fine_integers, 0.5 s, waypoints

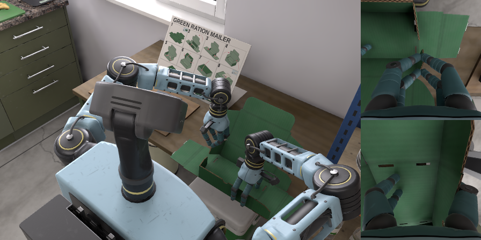R 454 -67 880, -8 0 -100, -100 0 8, 80, tips 19 -48 131, 19 48 131, -19 49 131, -19 -49 131. L 518 113 955, 0 0 -100, -2 100 0, 0, tips 19 6 131, 19 -6 131, -19 -6 132, -19 6 132. Base. Camera -209 -310 1815, 58 46 -68, 63 -77 1
45389,-6671,88045,21804,-21817,-894,8049,1852,-4828,13087,1857,4841,13127,-1857,4870,13132,-1857,-4881,13085,51755,11340,95487,241,-31382,-45,0,1872,611,13101,1857,-640,13143,-1857,-623,13153,-1857,601,13155,0,0,0

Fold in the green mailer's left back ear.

45349,-6765,87207,21653,-21726,-1158,7893,1853,-4783,13122,1857,4779,13189,-1857,4620,13191,-1857,-4710,13152,51473,11221,94135,239,-31423,58,0,1872,326,12974,1857,-77,12928,-1857,-63,12855,-1857,104,12858,-4,-8,1
